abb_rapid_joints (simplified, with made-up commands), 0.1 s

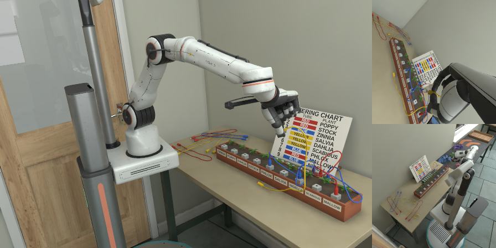R joints 72 32 75 -97 -103 82, 424 -511 1150, 35 -8 -93, 70 68 20, 0, tips 25 53 154, 29 80 157, 9 64 89, -14 61 79, -31 59 72. Torso joints 589. Base. Camera -261 -1296 1558, 36 87 -33, 90 -41 -10
MoveAbsJ [72.0,32.3,74.7,-96.7,-103.5,81.8], v10, fine, tool0;
g_MoveTo 0.0;
Set_thumb [25.0,53.0,154.3];
Set_index [28.8,80.0,156.7];
Set_middle [9.4,63.7,89.1];
Set_ring [-14.2,61.4,78.8];
Set_little [-31.3,59.3,71.6];
Set_torso [588.8];
Set_base [0.0,0.0,0.0];

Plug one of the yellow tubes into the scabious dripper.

MoveAbsJ [72.2,38.3,64.5,-92.4,-106.7,75.5], v500, fine, tool0;
g_MoveTo 0.3;
Set_thumb [27.3,70.6,144.9];
Set_index [29.4,63.0,146.7];
Set_middle [9.4,63.7,89.2];
Set_ring [-14.8,61.3,77.9];
Set_little [-31.2,59.7,71.3];
Set_base [0.1,0.0,0.0];
